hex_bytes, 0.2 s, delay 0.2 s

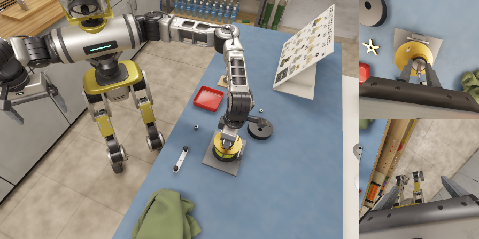R -408 484 397, 0 100 0, -93 0 -36, 110. L 163 684 420, 0 100 0, -41 0 -91, 33. Base. Camera 793, -2 79 61, 100 2 0

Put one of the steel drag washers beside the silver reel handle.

80080080080080080000080180072B800800800BC4800800800
